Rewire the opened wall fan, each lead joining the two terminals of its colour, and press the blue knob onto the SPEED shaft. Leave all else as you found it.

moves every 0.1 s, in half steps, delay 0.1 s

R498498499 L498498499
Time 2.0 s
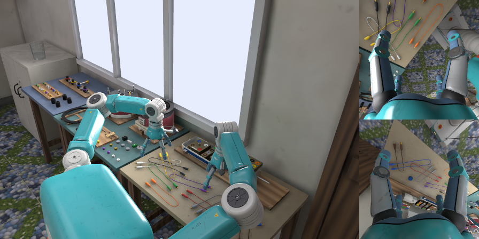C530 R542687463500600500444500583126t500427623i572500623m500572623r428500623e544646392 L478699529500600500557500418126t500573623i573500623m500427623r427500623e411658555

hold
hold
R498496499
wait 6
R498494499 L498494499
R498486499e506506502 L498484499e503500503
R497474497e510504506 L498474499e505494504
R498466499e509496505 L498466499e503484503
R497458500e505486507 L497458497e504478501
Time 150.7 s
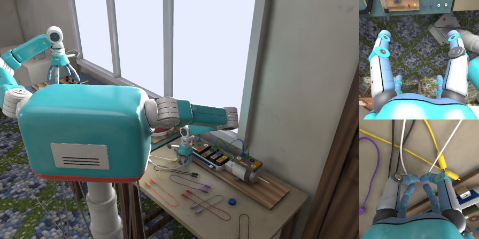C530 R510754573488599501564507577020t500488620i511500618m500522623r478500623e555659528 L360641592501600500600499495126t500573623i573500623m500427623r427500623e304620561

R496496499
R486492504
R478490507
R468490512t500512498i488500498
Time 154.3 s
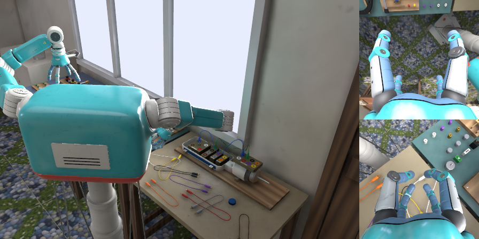C530 R468727579433575496549547573030t500479623i522500623m500522623r478500623e551661532 L361641592500600500600500495126t500573623i573500623m500427623r427500623e304620561

R477528502500550494500
R477538499501558496500
R479538497503560500500e492556464
R480538499503562505500e481598430
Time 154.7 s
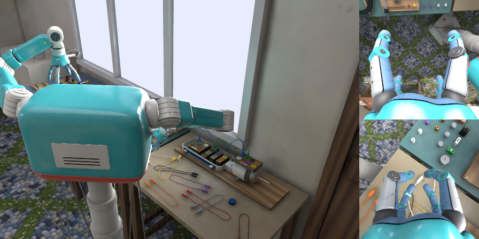C530 R464732580439577519573545552030t500479623i522500623m500522623r478500623e550667528 L361641592500600500600500495126t500573623i573500623m500427623r427500623e304620561

R487542500505566507500e465618406
R493544502506564508500
R495548503508558509500
R499546502505538507500e439580415
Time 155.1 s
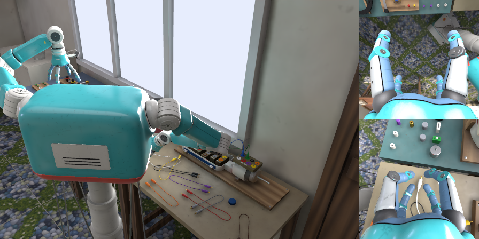C530 R461742581450572547586549517030t500479623i522500623m500522623r478500623e541690508 L361641592500600500600500495126t500573623i573500623m500427623r427500623e304620561

R501536498502516501500e460544452
R501522498
hold
hold
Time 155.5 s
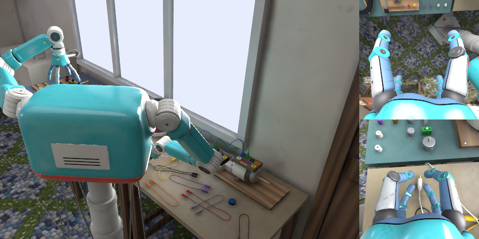C530 R461749581454571554586550507030t500479623i522500623m500522623r478500623e535696502 L361641592500600500600500495126t500573623i573500623m500427623r427500623e304620561

hold
hold
hold
R501494508498494493500
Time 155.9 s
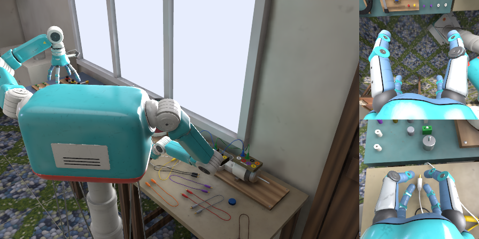C530 R461749581455571554586550507030t500479623i522500623m500522623r478500623e535696502 L361641592500600500600500495126t500573623i573500623m500427623r427500623e304620561

R501492517493488483500t500504500i495500500m500496500r504500500
R502492528487478473500t500505500i494500500m500495500
R502492534480466462500t500501500i498500500m500499500r501500500
R503494539476458458500t500508496i487500494m500488495r512500495
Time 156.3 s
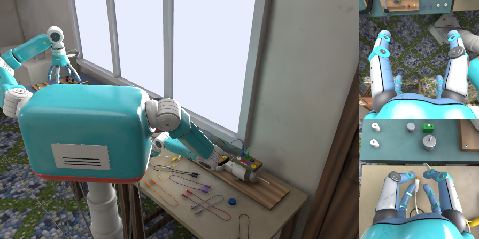C530 R461748585460581543592537515023t500482623i519500624m500519623r481500623e536690518 L361641592500600500600500495126t500573623i573500623m500427623r427500623e304620561

R503498539473456458500t500501500i499500500m500498500r502500500
R501502535472456462500t500507497i491500496m500491496r508500496
R501502533474460469500t500510496i486500493m500487493r513500494
R501502527480470480500t500498502i503500502m500503502r497500502
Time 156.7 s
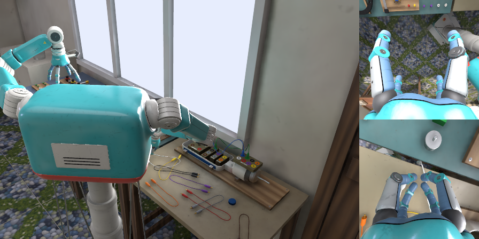C530 R463749593477596515590516540011t500487621i512500621m500512621r487500620e527680541 L361641592500600500600500495126t500573623i573500623m500427623r427500623e304620561

R501502517486480488500t500494503m500507504
R502502507
hold
Ri502500500
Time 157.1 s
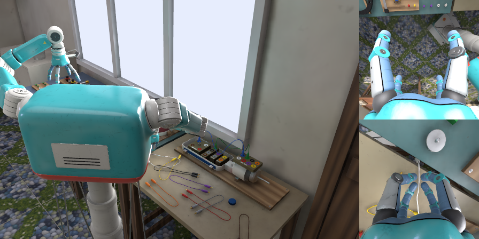C530 R463750596483598504586513549018t500484623i515500623m500516623r484500623e523678546 L361641592500600500600500495126t500573623i573500623m500427623r427500623e304620561

hold
hold
R500506500
R500516500
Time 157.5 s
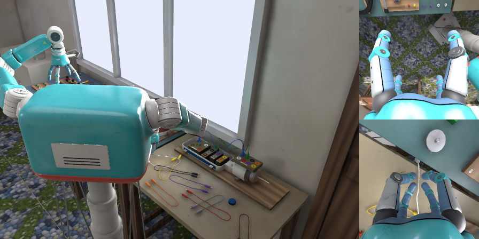C530 R463750596483598505586513549019t500483623i516500623m500516623r484500623e523678545 L361641592500600500600500495126t500573623i573500623m500427623r427500623e304620561

R500524497
R500528497
R498524499501500498500
R500516497
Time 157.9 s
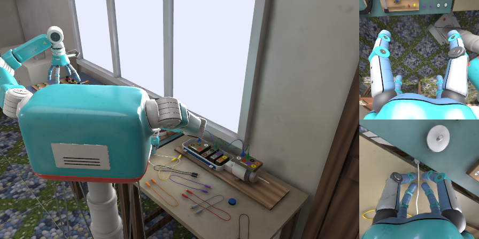C530 R463756596483598505586513549019t500483623i516500623m500516623r483500623e520680545 L361641592500600500600500495126t500573623i573500623m500427623r427500623e304620561

R501506498
hold
Rt500505500i495500500m500496501r504500501
hold
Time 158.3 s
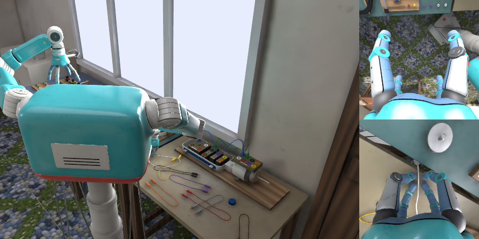C530 R463756596483598505586512549018t500483623i516500623m500515623r484500622e520680545 L361641592500600500600500495126t500573623i573500623m500427623r427500623e304620561

Rt500505500m500496501
Rt500505500i495500500m500495500r504500500
Rt500505500i495500500m500495500r504500500
Rt500505500i495500500m500496500r504500500
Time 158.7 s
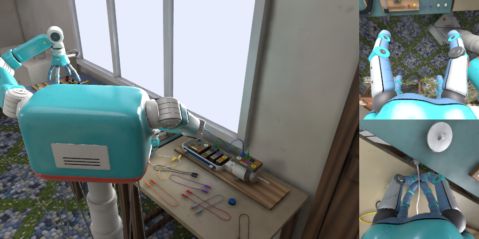C530 R463757596484599505586512549006t500490624i511500623m500510623r490500623e520680545 L361641592500600500600500495126t500573623i573500623m500427623r427500623e304620561

Rt500506499i494500499m500496500r504500500
Rt500507499i493500499m500495500r505500500
Rt500507499i492500500m500495500r505500500
Rt500508499i490500501m500499500r501500500
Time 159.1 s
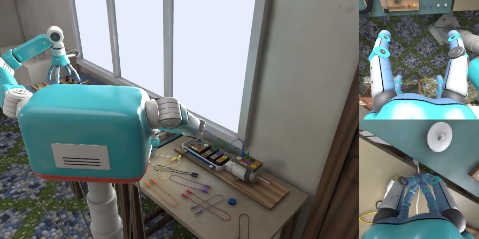C530 R463756596484598505586512549001t500493625i509500625m500508624r491500624e520680545 L361641592500600500600500495126t500573623i573500623m500427623r427500623e304620561

Rt500505498i489500499m500496499r503500499
Rt500519488i473500482m500477485r523500485
Rt500532474i457500461m500461465r538500466
R500508494t500538464i451500441m500456448r544500450
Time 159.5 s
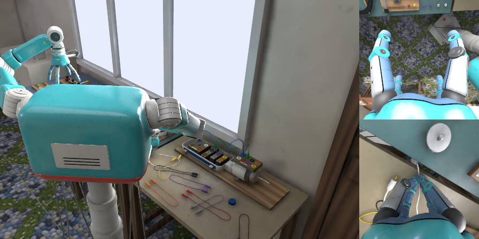C530 R463756597483598506586512549000t500494626i506500627m500506624r493500624e520680545 L361641592500600500600500495126t500573623i573500623m500427623r427500623e304620561

Ri451500442m500458450
Rm500458452r540500453
Rm500458451r539500454
hold
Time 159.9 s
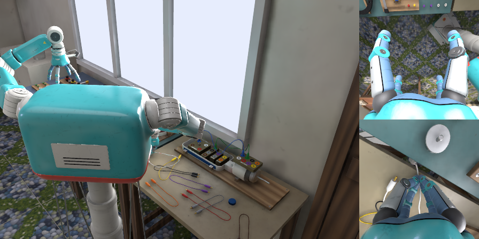C530 R463756597483598506586512549000t500494625i505500627m500505623r497500622e520680545 L361641592500600500600500495126t500573623i573500623m500427623r427500623e304620561

hold
R498502493
R495496493
R491486495
R487476500e500488513
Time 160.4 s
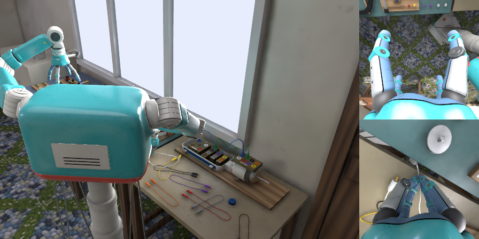C530 R462755596483598505586512549000t500494625i505500627m500505623r497500622e520680545 L361641592500600500600500495126t500573623i573500623m500427623r427500623e304620561

R483470501t500536468i453500448m500459456r538500459
R480472501t500531475i458500460m500463467r533500469
R479472500t500526481i464500471m500470476r527500478
R482472500t500522485i469500478m500474482r523500484
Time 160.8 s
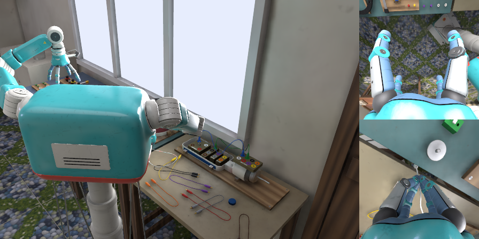C530 R458750596483598505586512549000t500494625i505500627m500506623r496500622e519678548 L361641592500600500600500495126t500573623i573500623m500427623r427500623e304620561

R486470501
R489470501r523500483
R493476499
R496484499
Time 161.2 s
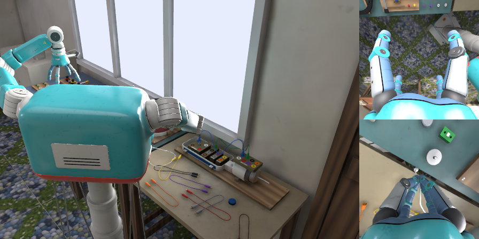C530 R456745597483598505586512549000t500494625i505500627m500506624r496500623e519676549 L361641592500600500600500495126t500573623i573500623m500427623r427500623e304620561

hold
hold
hold
hold
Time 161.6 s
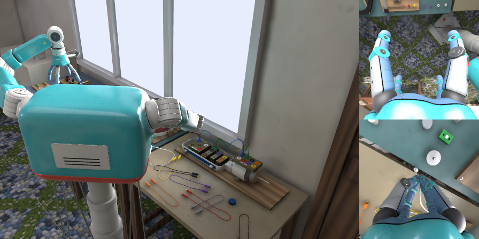C530 R455744597483598505586512549000t500494625i505500627m500506624r496500623e519676549 L361641592500600500600500495126t500573623i573500623m500427623r427500623e304620561

hold
hold
hold
hold
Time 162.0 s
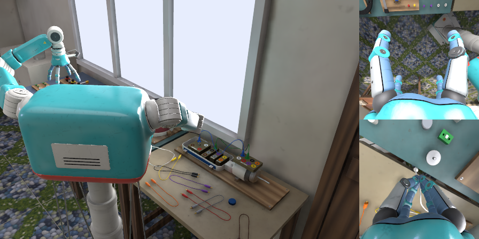C530 R455744597483598505586512549000t500494625i505500627m500506624r496500623e519676549 L361641592500600500600500495126t500573623i573500623m500427623r427500623e304620561

hold
hold
hold
hold
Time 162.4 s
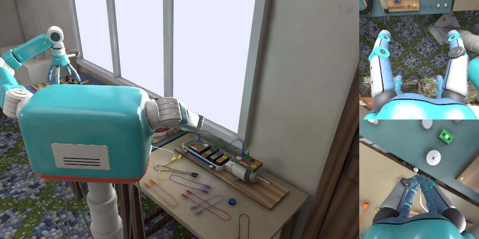C530 R455744597483598505586512549000t500494625i505500627m500506624r496500623e519676549 L361641592500600500600500495126t500573623i573500623m500427623r427500623e304620561

hold
hold
hold
hold
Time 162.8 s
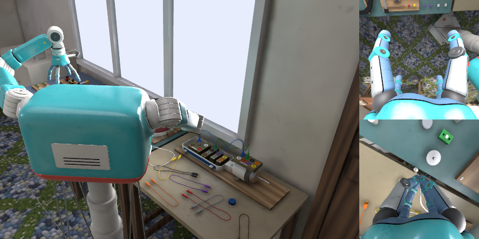C530 R455744597483598505586512549000t500494625i505500627m500506624r496500623e519676549 L361641592500600500600500495126t500573623i573500623m500427623r427500623e304620561

R501488498
R501478498
R504466498
R511458496
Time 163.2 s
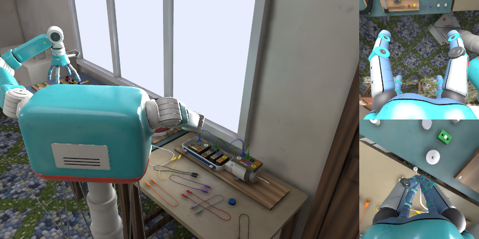C530 R456740597483598505586512549000t500494625i505500627m500506624r496500623e520675550 L361641592500600500600500495126t500573623i573500623m500427623r427500623e304620561

R524458494498496499500
R535468490498490499500
R543480490500486500500
R546490490500484500500
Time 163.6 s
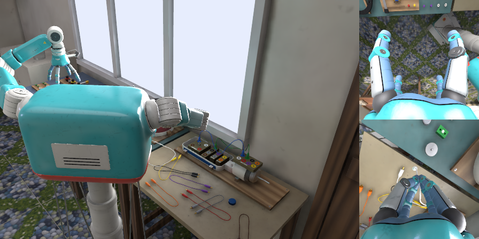C530 R462734596484599504583512554000t500494625i505500627m500506624r496500623e527671548 L361641592500600500600500495126t500573623i573500623m500427623r427500623e304620561

R548500491500482500500
R548508491500482500500e532488485
R542520491500480500500e525492487
R536528495500480500500
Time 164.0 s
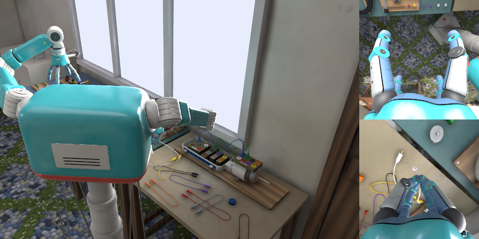C530 R472736594483599502575512565000t500494625i505500627m500506624r496500623e534669545 L361641592500600500600500495126t500573623i573500623m500427623r427500623e304620561

R530536496500482500500
R527538499500482500500
R527540499500486500500
R528538501500490500500
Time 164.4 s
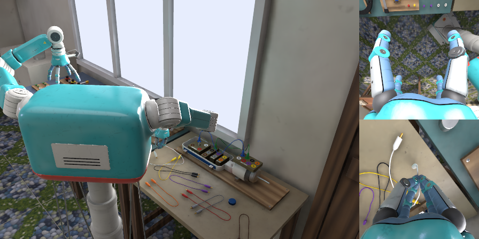C530 R478744594483599499566512574000t500494625i505500627m500506624r496500623e534671543 L361641592500600500600500495126t500573623i573500623m500427623r427500623e304620561

R530538499500494500500
R530534502
R530532499
R527528499
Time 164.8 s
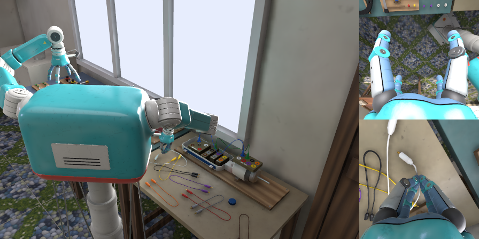C530 R485752594483598498564512576000t500494625i505500627m500506624r496500623e535673541 L361641592500600500600500495126t500573623i573500623m500427623r427500623e304620561

R520520501
R511510502
R506504500
hold
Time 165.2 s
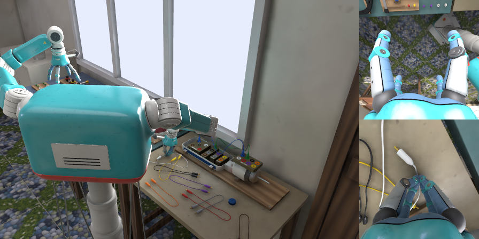C530 R488756594483598499564512576000t500494625i505500627m500506624r496500623e534675540 L361641592500600500600500495126t500573623i573500623m500427623r427500623e304620561

hold
hold
hold
hold
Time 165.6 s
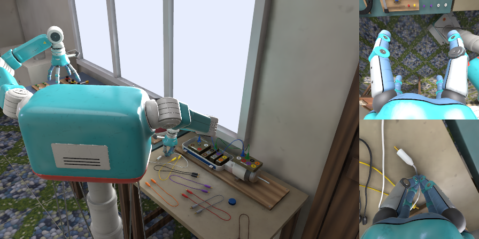C530 R488756594483599499564512576000t500494625i505500627m500506624r496500623e534675540 L361641592500600500600500495126t500573623i573500623m500427623r427500623e304620561

hold
hold
hold
hold
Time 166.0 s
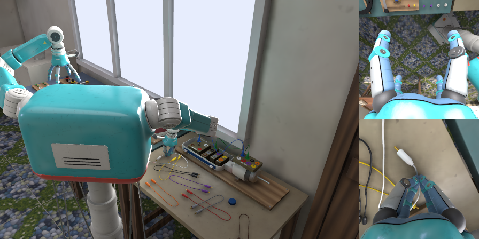C530 R488756594483599499564512576000t500494625i505500627m500506624r496500623e534675540 L361641592500600500600500495126t500573623i573500623m500427623r427500623e304620561

hold
hold
hold
hold
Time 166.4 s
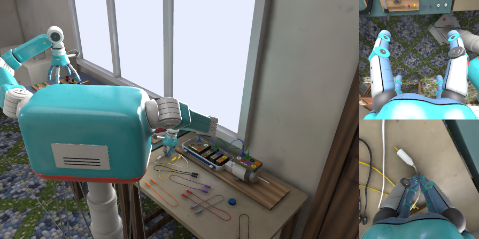C530 R488756594483599499564512576000t500494625i505500627m500506624r496500623e534675540 L361641592500600500600500495126t500573623i573500623m500427623r427500623e304620561

hold
hold
hold
hold
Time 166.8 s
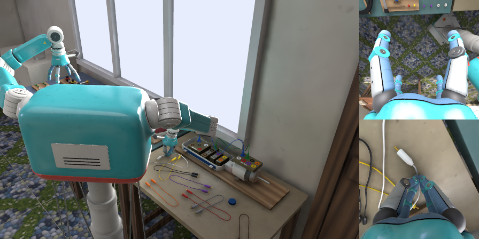C530 R488756594483599499564512576000t500494625i505500627m500506624r496500623e534675540 L361641592500600500600500495126t500573623i573500623m500427623r427500623e304620561

hold
hold
hold
Rt500518488i474500482m500477484r519500486
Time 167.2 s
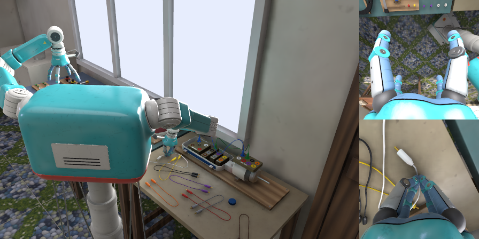C530 R488756594483599499564512576000t500494625i505500627m500506624r496500623e534675540 L361641592500600500600500495126t500573623i573500623m500427623r427500623e304620561

Rt500504494i491500491m500493493r504500495
Rt500489498i511500496m500510498r488500500
Rt500485499i516500497m500515500r483500501
Rt500484500i517500498m500518501r481500503
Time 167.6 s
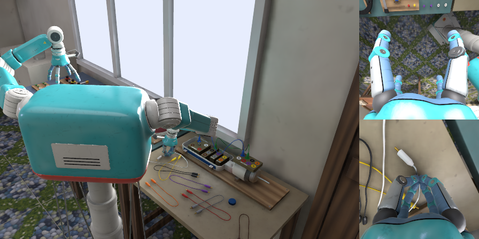C530 R488756594483599499564512576012t500486623i511500623m500512622r488500622e534675540 L361641592500600500600500495126t500573623i573500623m500427623r427500623e304620561

Rt500491500i511500500m500512501r488500502
Rt500497499m500505500r495500500
Rt500501500
Rt500501500m500499500r501500500
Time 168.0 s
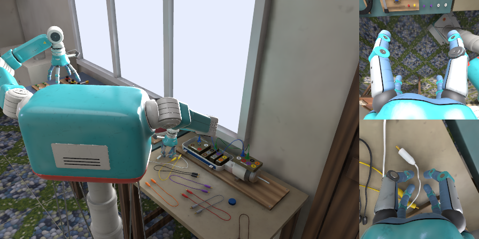C530 R488756594483599499564512576031t500478623i522500623m500523623r478500623e534675540 L361641592500600500600500495126t500573623i573500623m500427623r427500623e304620561

hold
R500490497
R500482497
R500472500
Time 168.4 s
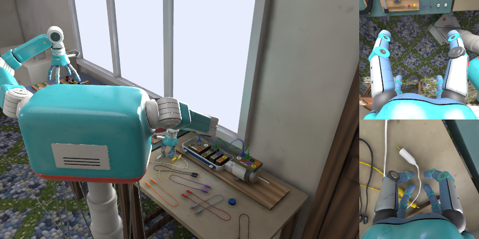C530 R488754594483599499564512576030t500478623i522500623m500522623r478500623e535674540 L361641592500600500600500495126t500573623i573500623m500427623r427500623e304620561

R500464500
R500464500
R500472497
R501482498
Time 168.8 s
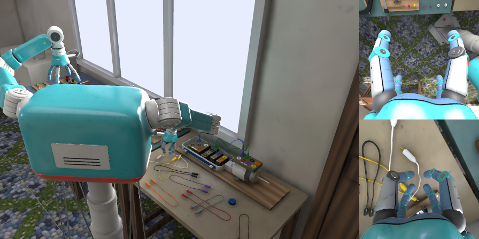C530 R488748594483599499564512576030t500478623i522500623m500522623r479500623e538671540 L361641592500600500600500495126t500573623i573500623m500427623r427500623e304620561

hold
hold
hold
hold
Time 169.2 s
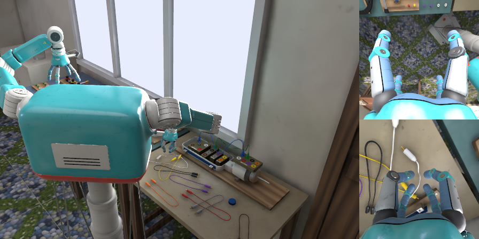C530 R488747594483599499564512576030t500478623i522500623m500522623r479500623e538671540 L361641592500600500600500495126t500573623i573500623m500427623r427500623e304620561

hold
R497484497499496502500
R495470496496490505500
R487464494491474511500
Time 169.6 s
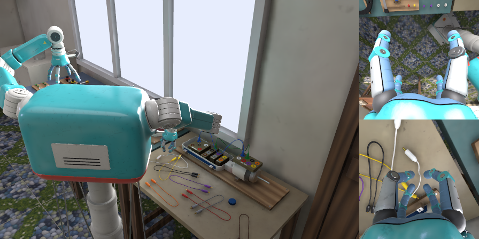C530 R488745594482598497562514578030t500478623i522500623m500522623r479500623e538670540 L361641592500600500600500495126t500573623i573500623m500427623r427500623e304620561

R478466489481456518500
R471474488479446524500
R468484485479444530500
R468496485481446534500
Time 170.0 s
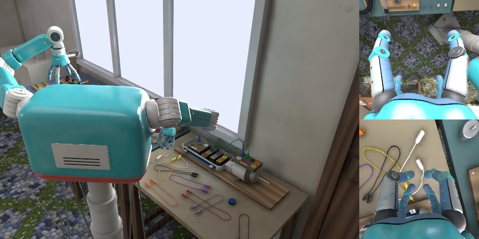C530 R482740591470592474527534590030t500478623i522500623m500522623r479500623e533669545 L361641592500600500600500495126t500573623i573500623m500427623r427500623e304620561

R471508485484446537500
R477524490486450538500
R484536494488458535500
R491538495493476520500
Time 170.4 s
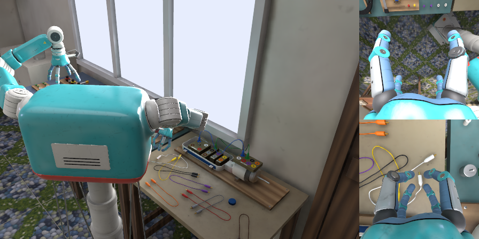C530 R476744589460578452484545588030t500478623i522500623m500522623r479500623e519674551 L361641592500600500600500495126t500573623i573500623m500427623r427500623e304620561

R498532496
R503518497
hold
hold
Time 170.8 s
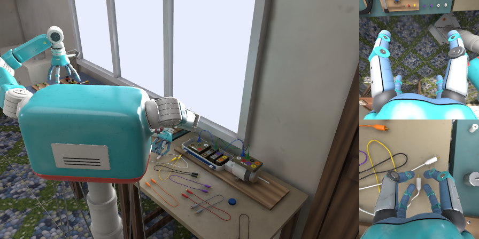C530 R476749588460577450479546587030t500478623i522500623m500522623r479500623e513675552 L361641592500600500600500495126t500573623i573500623m500427623r427500623e304620561

R500498500500500500500
hold
hold
R500506500500498500500
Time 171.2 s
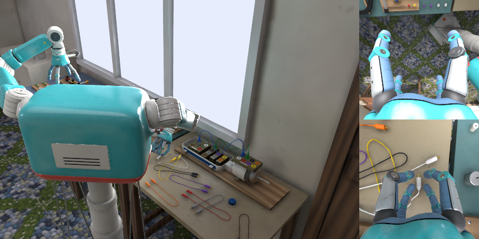C530 R476749588460577450479546586030t500478623i522500623m500522623r479500623e513675552 L361641592500600500600500495126t500573623i573500623m500427623r427500623e304620561

R500516500
R500526500502496501500
R501532498
R501526498500498500500
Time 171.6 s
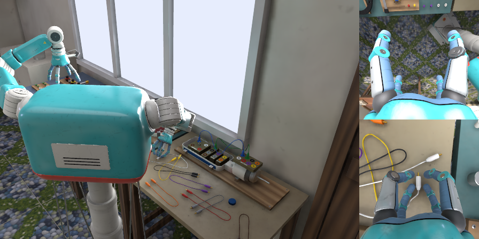C530 R476754589460576449477545586030t500478623i522500623m500522623r479500623e505676554 L361641592500600500600500495126t500573623i573500623m500427623r427500623e304620561

R501516498
Rt500504500i496500500m500498501r502500501
Rt500505500m500499502r501500502
Ri495500500m500502502r498500502
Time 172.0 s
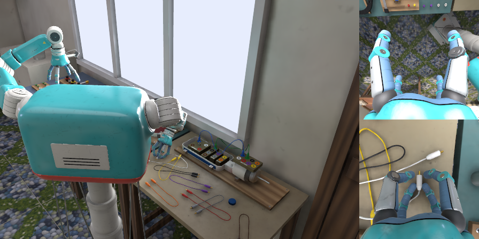C530 R476756589460576449477545586021t500481623i520500623m500516621r485500621e499675556 L361641592500600500600500495126t500573623i573500623m500427623r427500623e304620561

Rt500505500i495500500m500505502r495500502
Rt500505500i495500500
Rt500505500i495500500
Rt500505500i495500500
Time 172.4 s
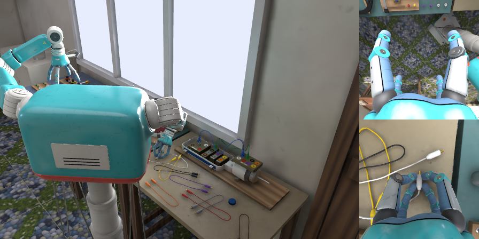C530 R476756589460576449477545586015t500487623i514500623m500516621r485500621e499675556 L361641592500600500600500495126t500573623i573500623m500427623r427500623e304620561

Rt500505500i495500500
Rt500505500i495500500
Rt500505500i495500500
Rt500500499i494500500
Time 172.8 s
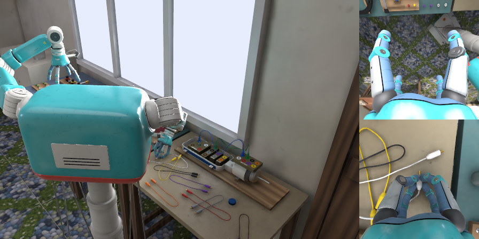C530 R476756589460576449477545586010t500492624i510500624m500516621r485500621e499675556 L361641592500600500600500495126t500573623i573500623m500427623r427500623e304620561

Rt500507496i490500494m500494498r506500498
Rt500519486i473500478m500477486r524500485
Rt500529475i462500459m500464469r536500469
Rt500529473i460500454m500462464r538500464
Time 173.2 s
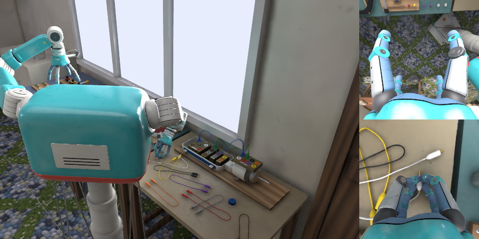C530 R476756589460576449476545586005t500495621i508500623m500514620r487500620e499675556 L361641592500600500600500495126t500573623i573500623m500427623r427500623e304620561

Rt500527475i461500455m500463465r537500465
Rt500526476i462500458r536500466
Ri463500460
hold
hold
